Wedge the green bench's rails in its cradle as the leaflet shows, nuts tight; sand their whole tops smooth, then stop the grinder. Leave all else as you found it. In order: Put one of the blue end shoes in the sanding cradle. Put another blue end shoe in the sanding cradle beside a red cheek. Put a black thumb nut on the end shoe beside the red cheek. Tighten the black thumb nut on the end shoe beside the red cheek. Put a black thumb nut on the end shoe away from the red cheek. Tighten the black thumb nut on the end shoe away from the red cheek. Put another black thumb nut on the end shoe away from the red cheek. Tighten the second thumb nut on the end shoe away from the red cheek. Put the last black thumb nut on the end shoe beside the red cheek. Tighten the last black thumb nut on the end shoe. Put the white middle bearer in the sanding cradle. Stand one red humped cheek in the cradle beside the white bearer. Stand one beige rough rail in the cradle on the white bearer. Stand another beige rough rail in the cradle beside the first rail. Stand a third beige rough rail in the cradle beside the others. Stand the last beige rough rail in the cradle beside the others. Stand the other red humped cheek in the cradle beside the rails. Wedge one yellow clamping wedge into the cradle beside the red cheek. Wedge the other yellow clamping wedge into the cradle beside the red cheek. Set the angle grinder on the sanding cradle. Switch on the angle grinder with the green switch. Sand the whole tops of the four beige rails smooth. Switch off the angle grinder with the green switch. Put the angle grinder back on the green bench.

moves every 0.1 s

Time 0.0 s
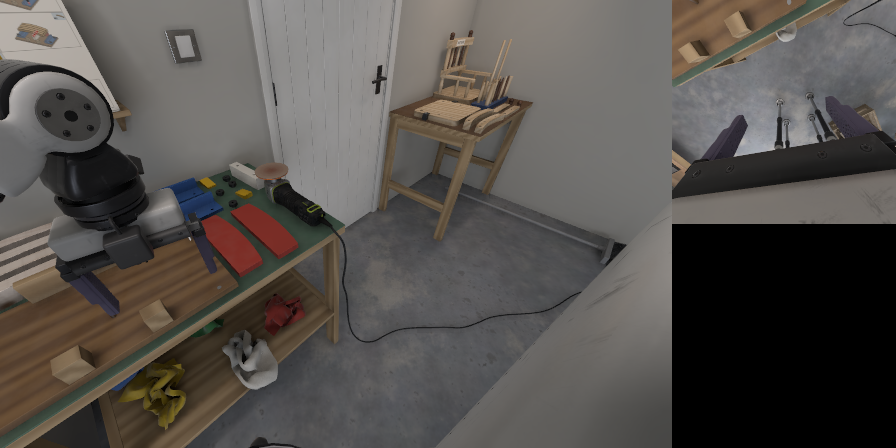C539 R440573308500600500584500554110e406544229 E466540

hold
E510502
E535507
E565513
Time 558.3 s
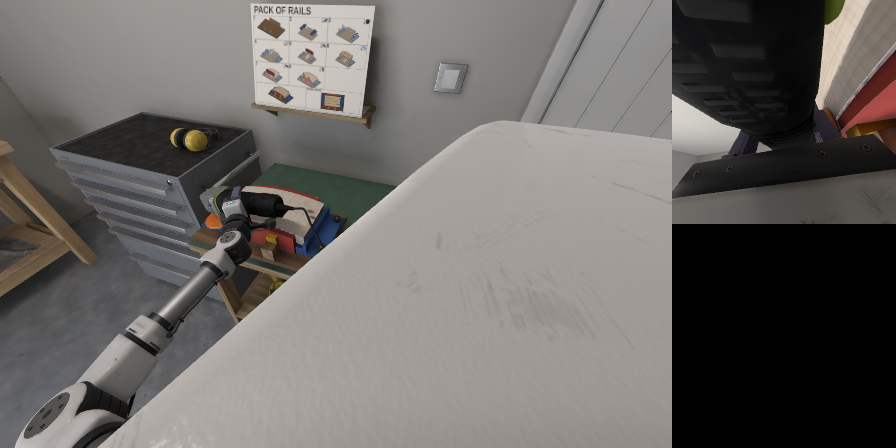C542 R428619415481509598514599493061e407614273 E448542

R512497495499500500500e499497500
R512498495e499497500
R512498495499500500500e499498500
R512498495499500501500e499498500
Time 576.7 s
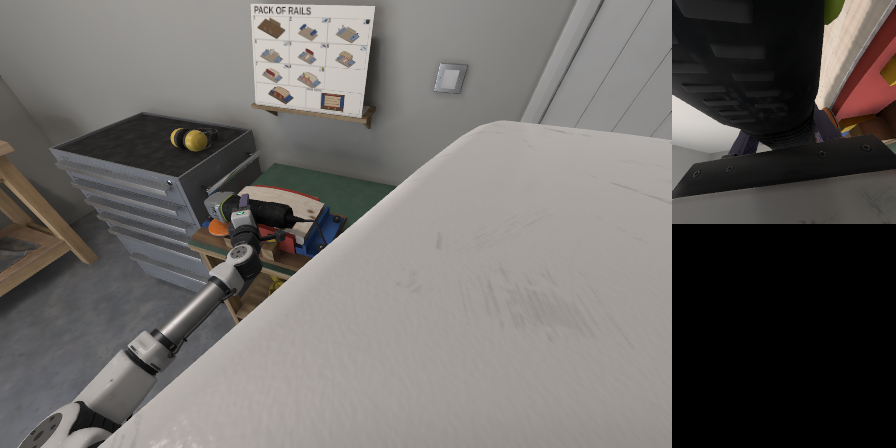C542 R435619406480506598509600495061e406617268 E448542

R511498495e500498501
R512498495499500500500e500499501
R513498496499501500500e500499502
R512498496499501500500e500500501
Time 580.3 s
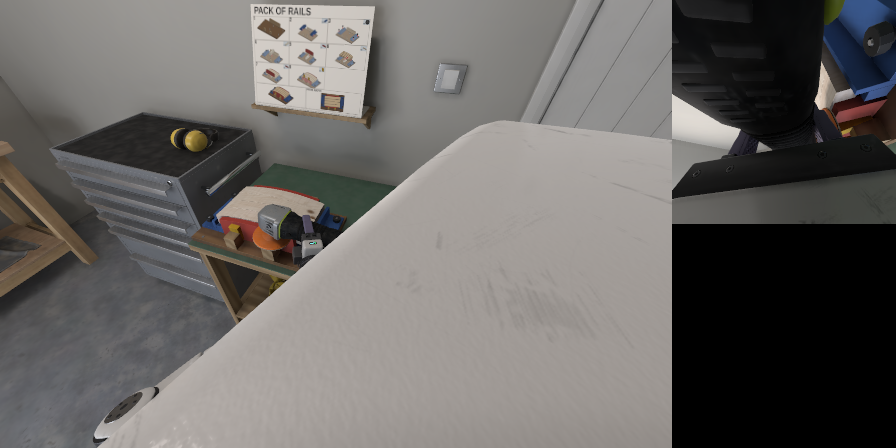C542 R477625391480494598487599503061e419631276 E448542

R511502496499500500500e505503505
R512501496499500500500e505503504
R511501496499500500500e505503504
R511501496499500500500e504503504
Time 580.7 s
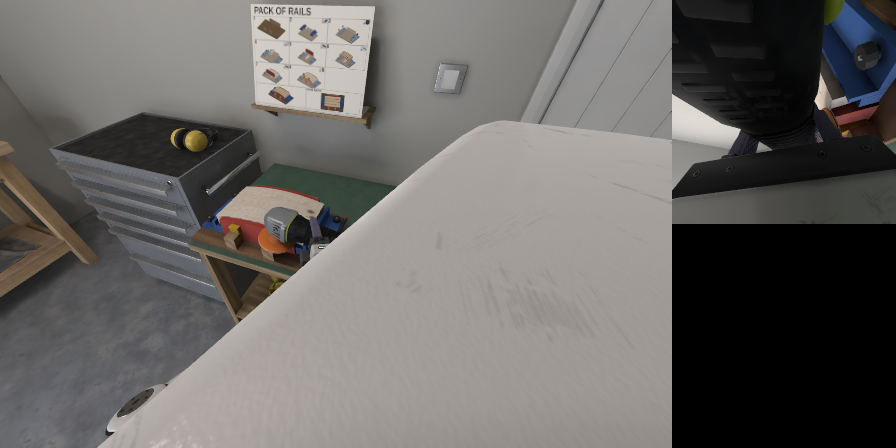C542 R482627389479493598484599504061e421633278 E448542

R511501496499501500500e504503503
R512501496499501500500e505503503
R511501495500500501500e505503504
R510502495
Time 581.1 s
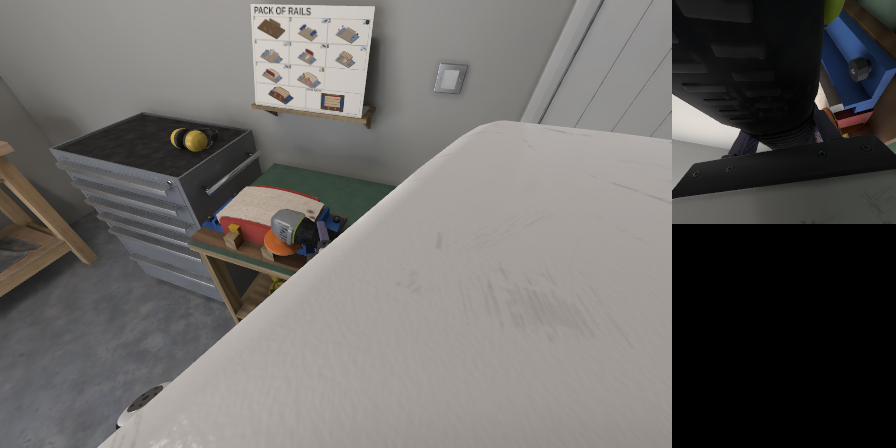C542 R486628387480492598482598504061e423634279 E448542

R508501496500500501500
R507501497
R505500498499499500500
R504500499
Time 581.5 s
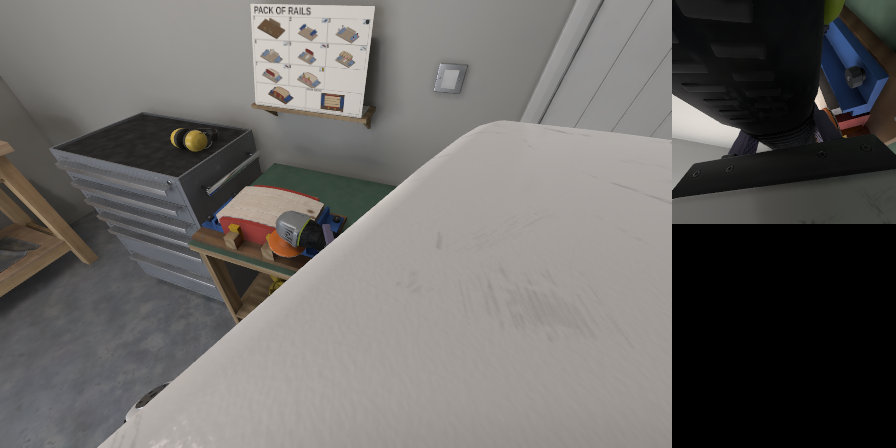C542 R490629386480490598480598506061e425635280 E448542

hold
hold
hold
hold
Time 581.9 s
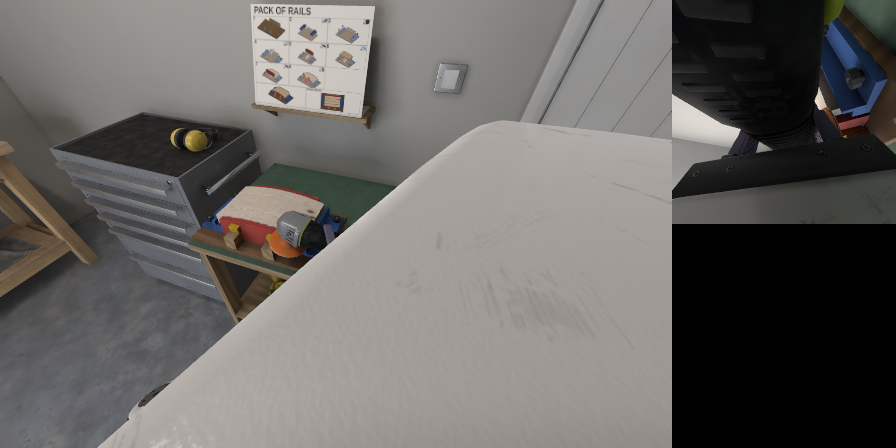C542 R491629386480490597479598506061e425636280 E448542

hold
hold
hold
hold
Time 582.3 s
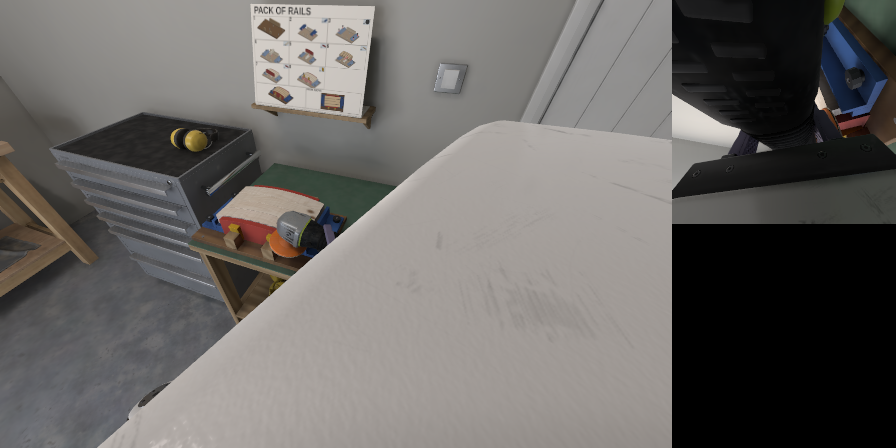C542 R490629386480490597479598506061e425636280 E448542

hold
hold
hold
hold
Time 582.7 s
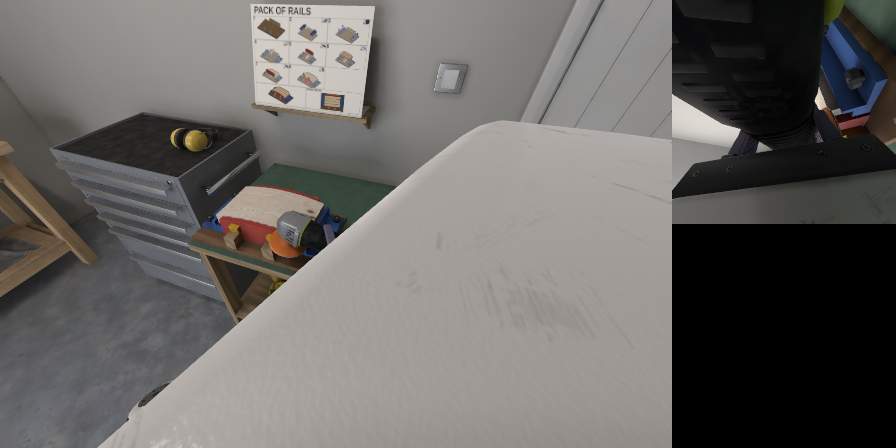C542 R490629386480490597479598506061e425636280 E448542

hold
hold
hold
hold
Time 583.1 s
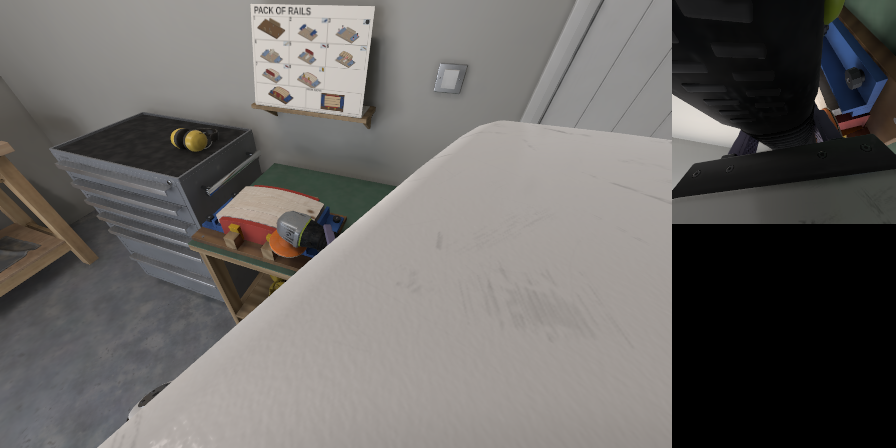C542 R490629386480490597479598506061e425636280 E448542

hold
hold
hold
hold
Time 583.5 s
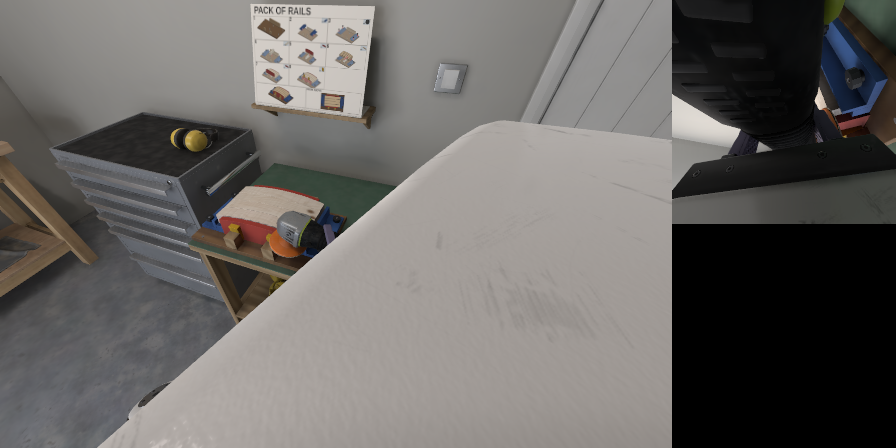C542 R490629386480490597479598506061e425636280 E448542

hold
hold
hold
hold
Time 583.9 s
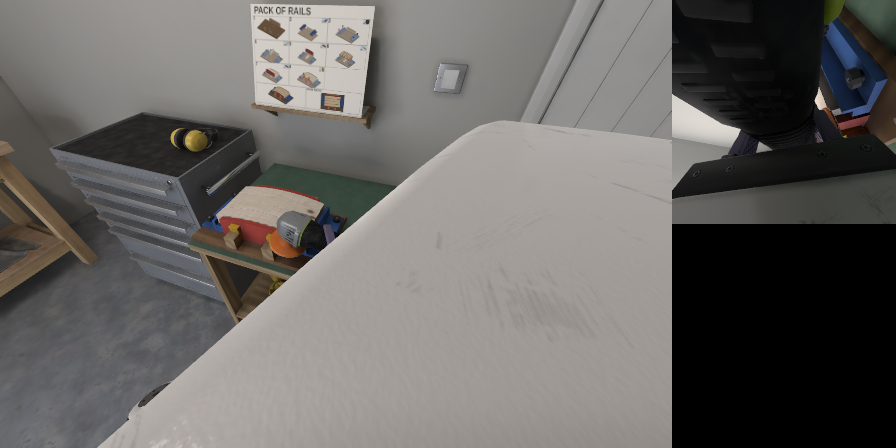C542 R490629386480490597479598506061e425636280 E448542

hold
hold
hold
hold
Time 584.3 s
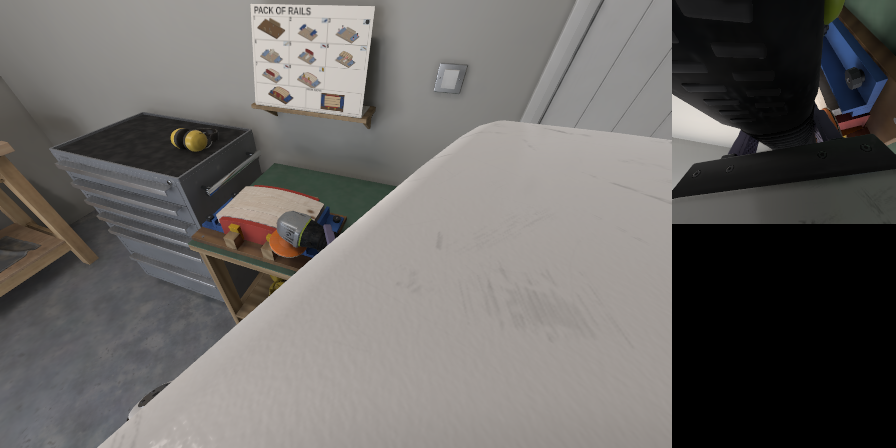C542 R490629386480490597479598506061e425636280 E448542

hold
hold
hold
hold
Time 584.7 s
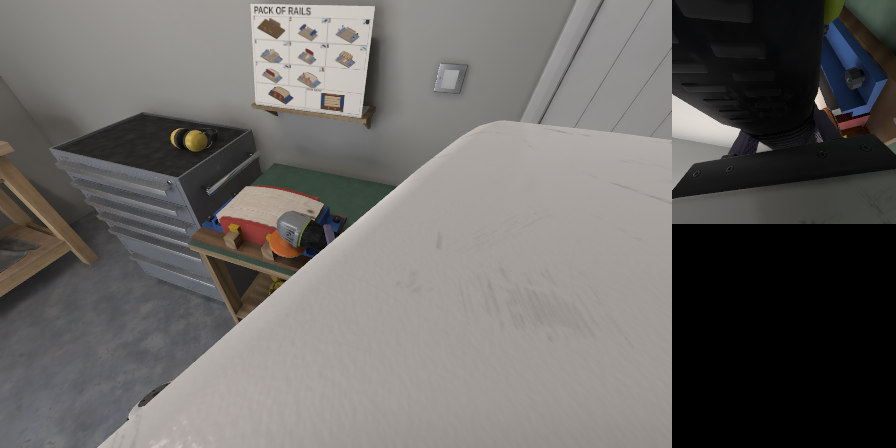C542 R490629386480490597479598506061e425636280 E448542

hold
hold
hold
R504489497497499503500
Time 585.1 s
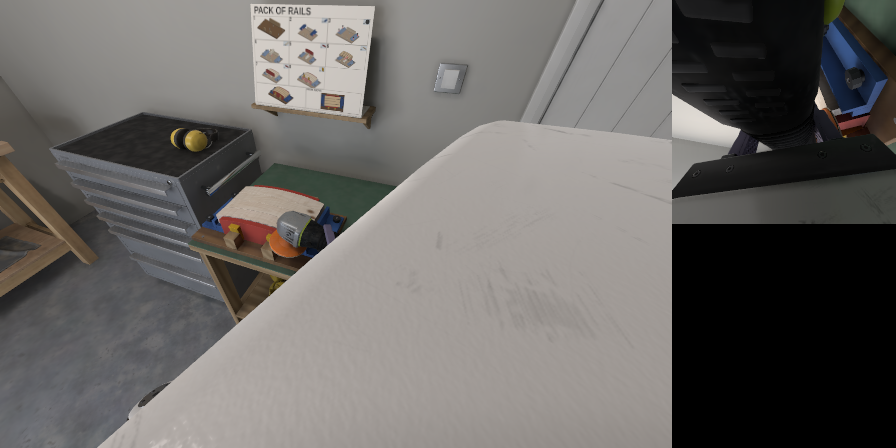C542 R490629386480490597479598506061e425636280 E448542

R508480495496497508500
R509476495497497513500
R508479495497497516500
R508482494496496518500
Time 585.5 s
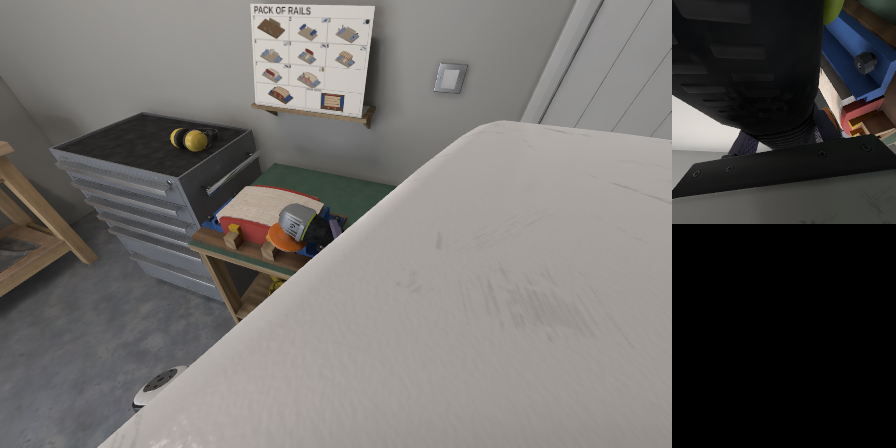C542 R494623384477493597463593498061e426632286 E448542

R509484493496496518500
R509486492496496518500
R509486492495496518500
R509486493495496518500
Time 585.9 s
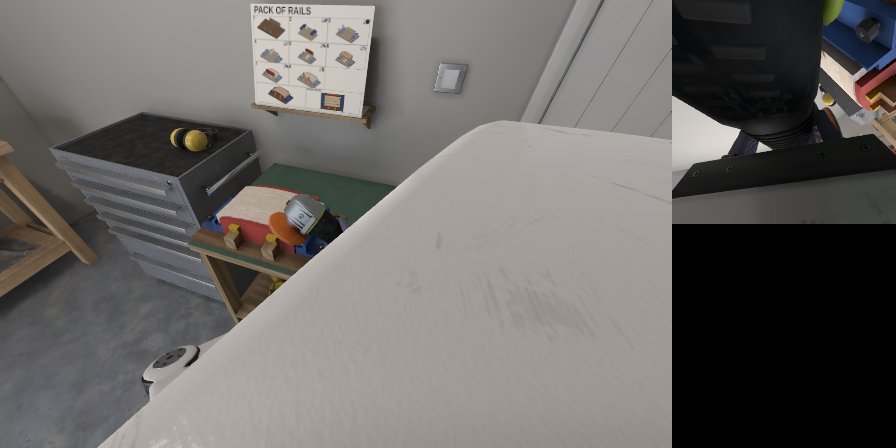C542 R498618380473493596440579488061e428628293 E448542

R510485494495497518500
R510485496494496517500
R509485500494496517500
R508487505494496518500
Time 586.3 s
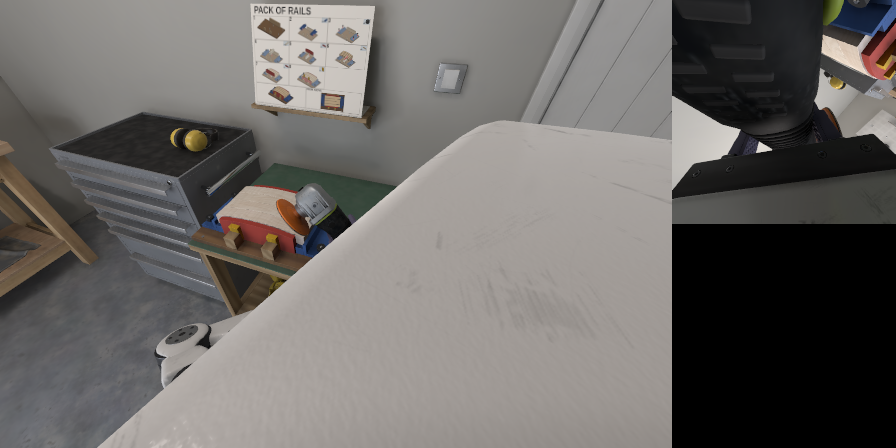C542 R502613379469495595422559478061e432622301 E448542

R506488510495496518500
R504490512495497518500
R502491513495497518500
R501492514494496517500
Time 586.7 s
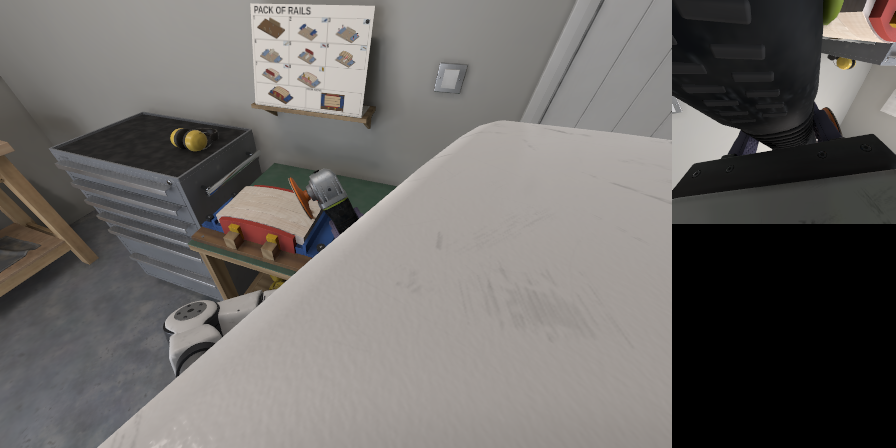C542 R504610384466494594411534470061e435614309 E448542

R500493514493496517500e508479515
R500494514493496517500e507479514
R499494514494496517500e507481512
R499495515493496517500e507482511
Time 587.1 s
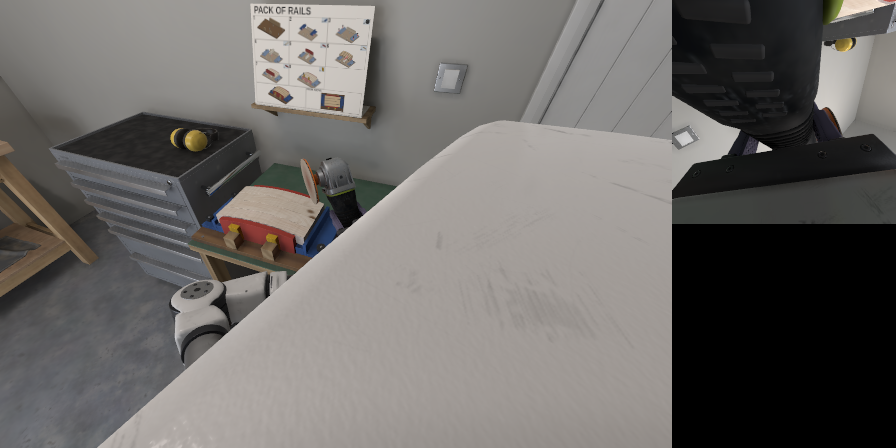C542 R504609390462495592408506462061e438607314 E448542

R499494515493496517500e508482511
R499495514493496516500e507483510
R499495514493496516500e508483510
R499496514492497516500e508483509
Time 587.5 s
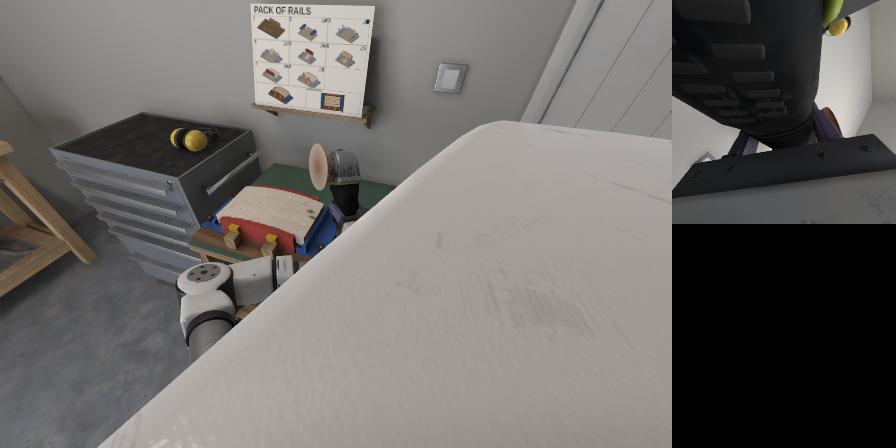C542 R504608397458496591412479458061e442599319 E448542

R499496514492497517500
R498497514493496517500
R497499513493496516500
R496501513492497516500
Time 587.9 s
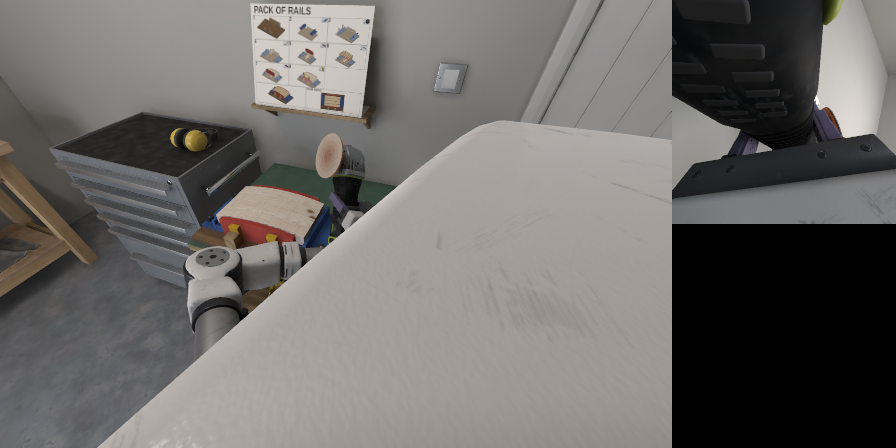C542 R503609404455497589422452459061e446593322 E448542

R496502512491497516500
R496504511492497515500
R495505509492497515500
R494507508491497516500
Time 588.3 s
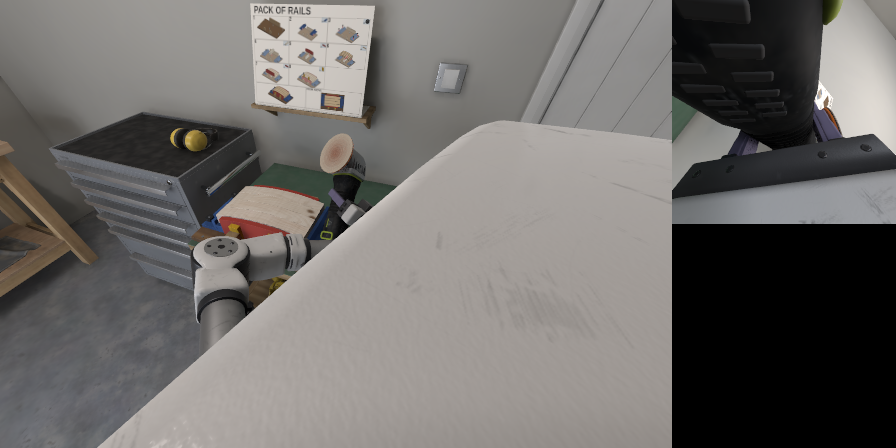C542 R501613409451498587438430465061e449589324 E448542

R494508507491497516500
R493509505492497516500
R494509504492497515500
R494510502491497515500
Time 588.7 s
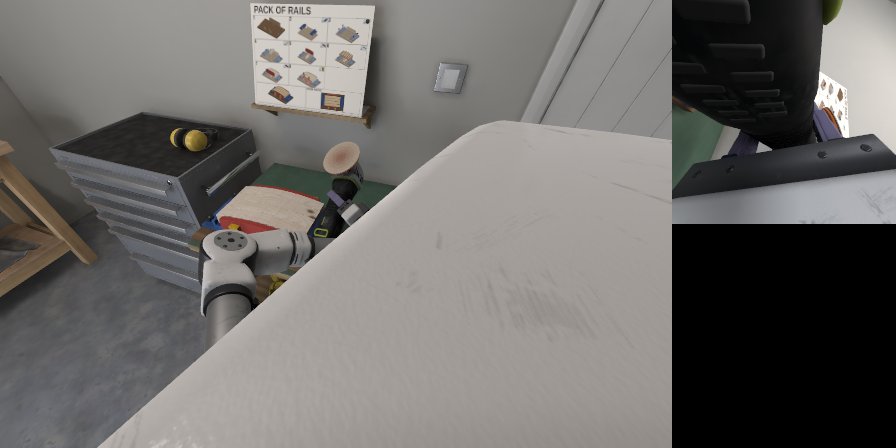C542 R498618412448499585459413474061e452587326 E448542

R493510501490497515500
R493510501490497515500
R494509502491497515500
R494510502491497515500
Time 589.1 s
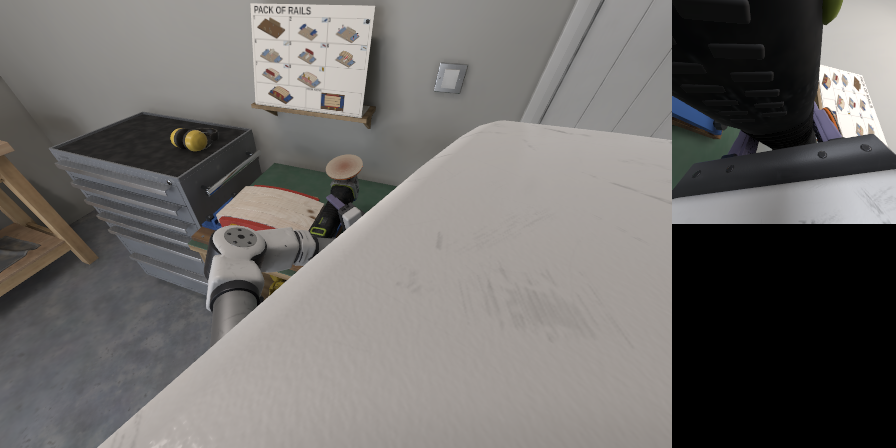C542 R496624413445501583479403486061e455586327 E448542

R493511502491498514500
R491515502493499510500
R489519503496499506500
R490524503
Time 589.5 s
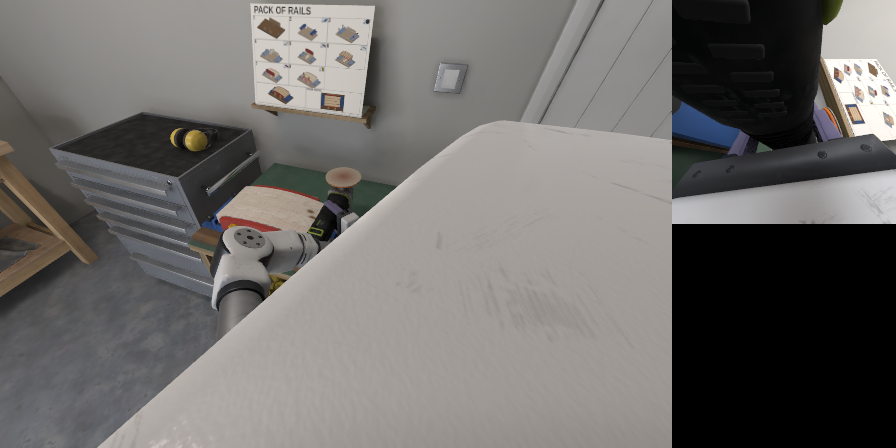C542 R492633415442501581498400500061e457588327 E448542

R491525503
R495515501
hold
hold
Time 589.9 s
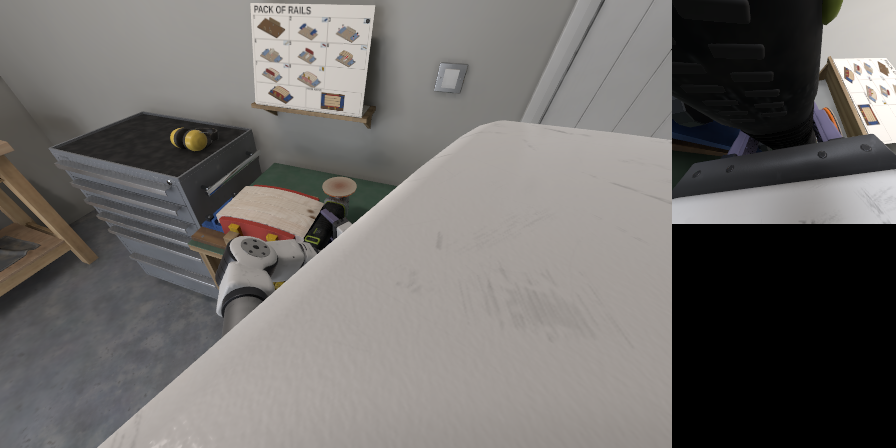C542 R489641416442501581498400500061e458593327 E448542

hold
R500496499
hold
hold
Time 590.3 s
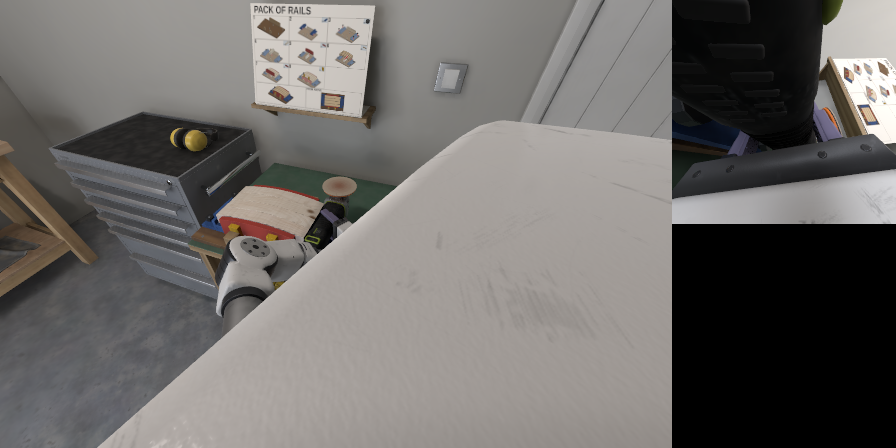C542 R489641416442501581498400500061e458593327 E448542

hold
hold
hold
hold
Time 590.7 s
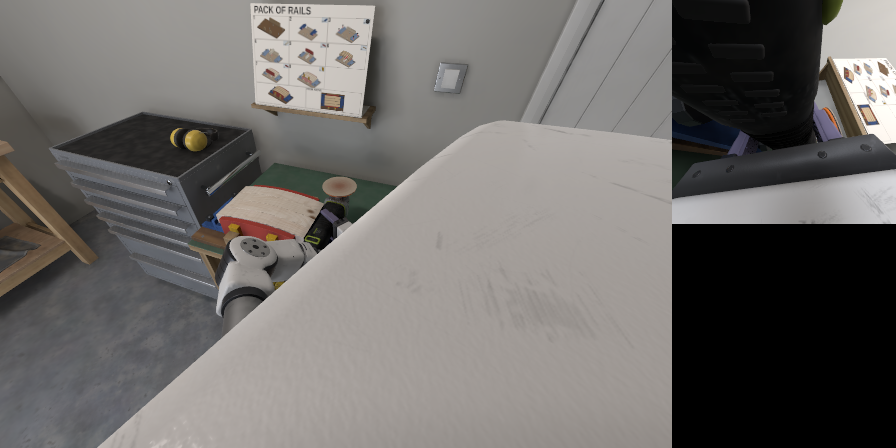C542 R489641416442501581498400500061e458593327 E448542

hold
hold
hold
hold
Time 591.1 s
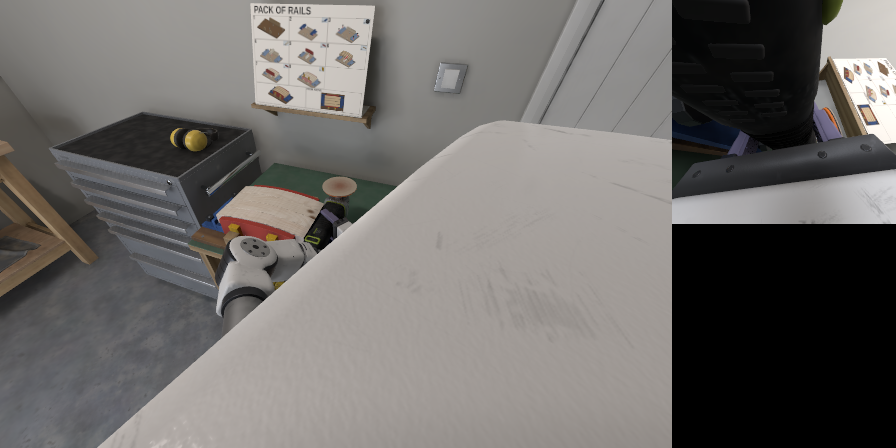C542 R489641416442501581498400500061e458593327 E448542

hold
hold
hold
hold
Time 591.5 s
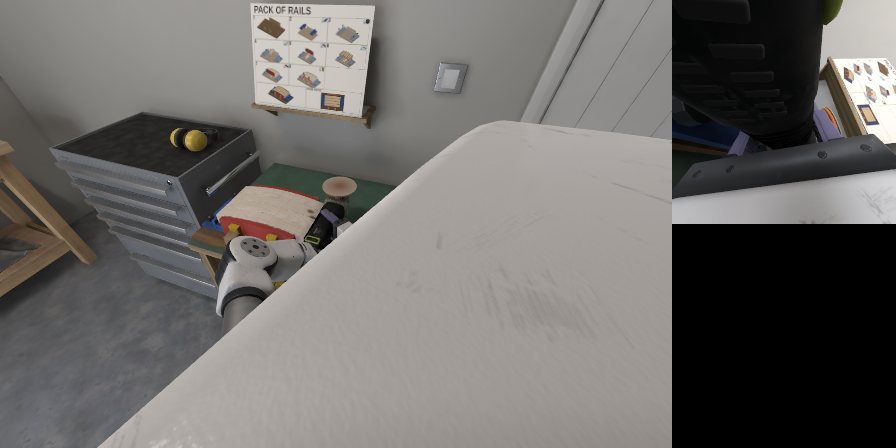C542 R489641416442501581498400500061e458593327 E448542

hold
hold
hold
hold
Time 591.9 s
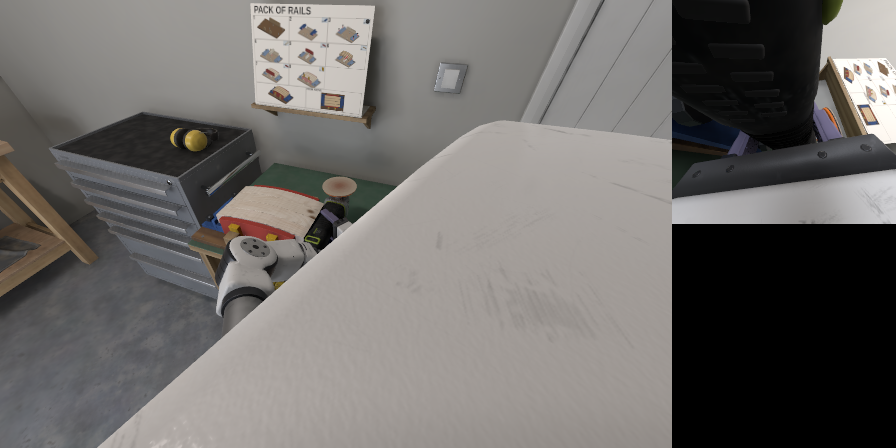C542 R489641416442501581498400500061e458593327 E448542

hold
hold
hold
hold
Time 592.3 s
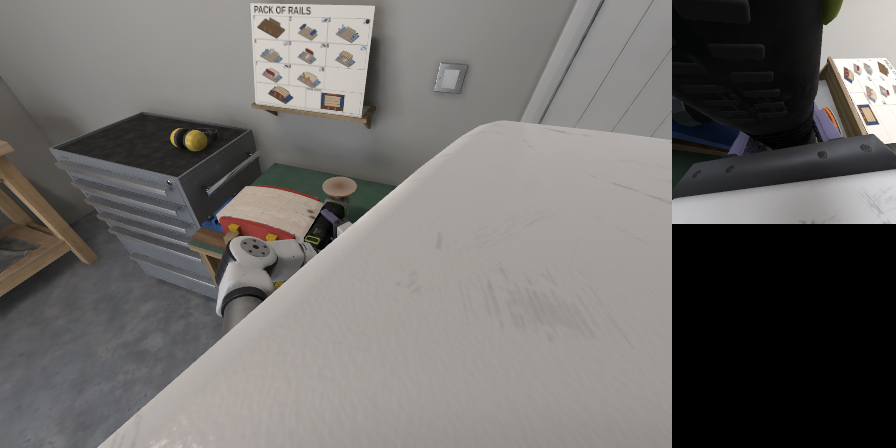C542 R489641416442501581498400500061e458593327 E448542

hold
hold
hold
hold
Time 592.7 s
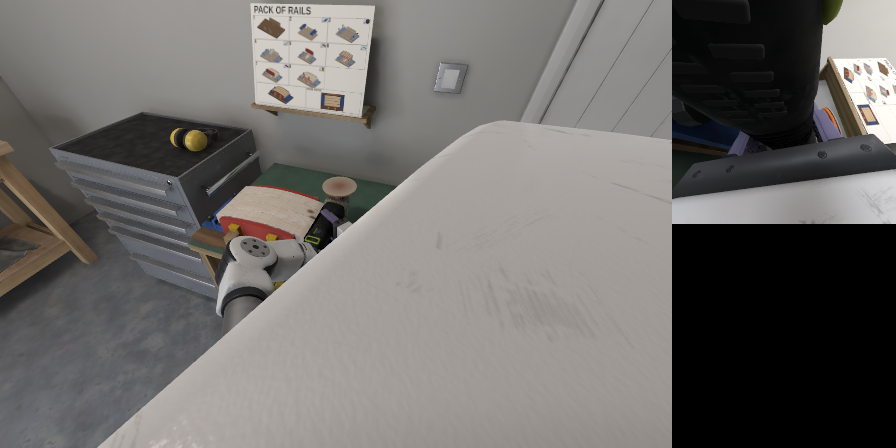C542 R489641416442501581498400500061e458593327 E448542

hold
hold
hold
hold
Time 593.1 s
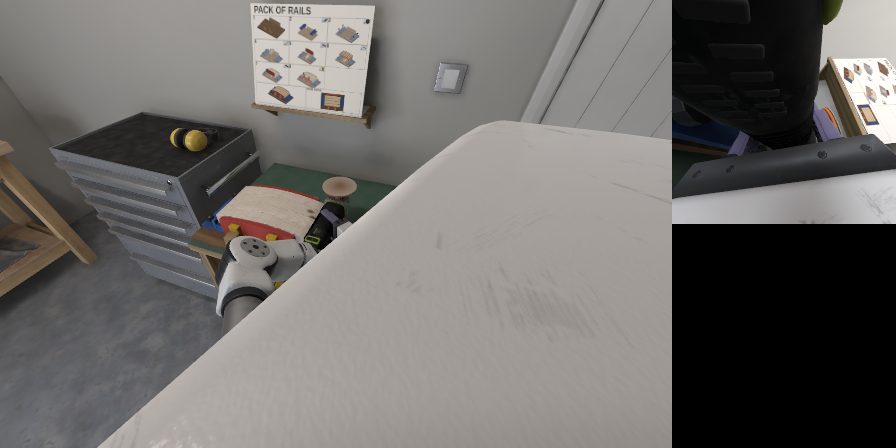C542 R489641416442501581498400500061e458593327 E448542

hold
hold
hold
hold
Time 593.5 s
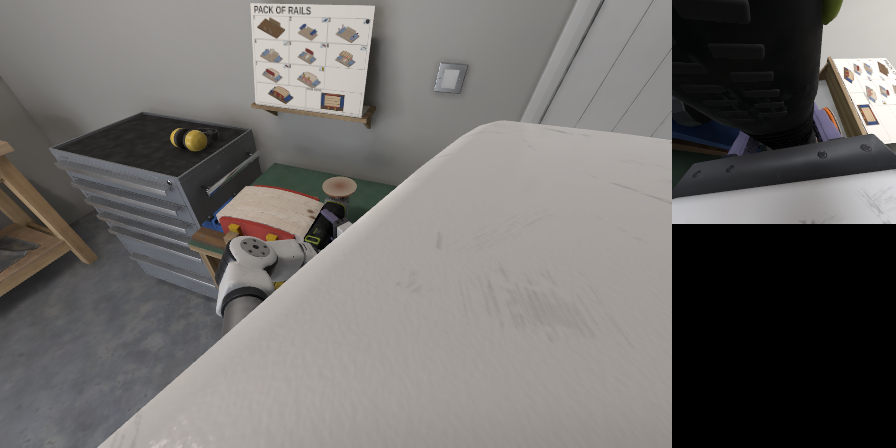C542 R489641416442501581498400500061e458593327 E448542

hold
hold
hold
hold
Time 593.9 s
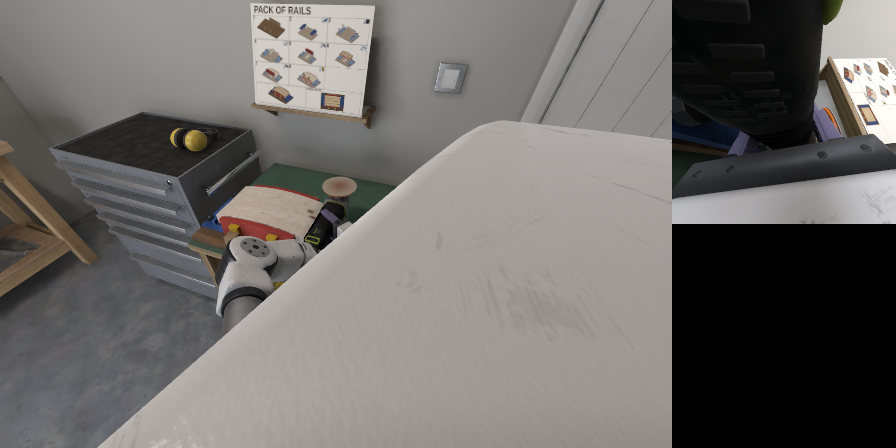C542 R489641416442501581498400500061e458593327 E448542

hold
hold
hold
hold
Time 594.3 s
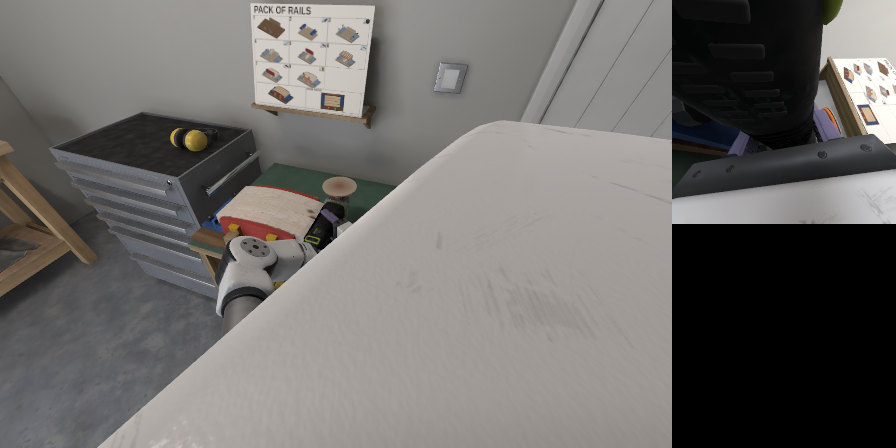C542 R489641416442501581498400500061e458593327 E448542

hold
hold
hold
R500497499501500501500
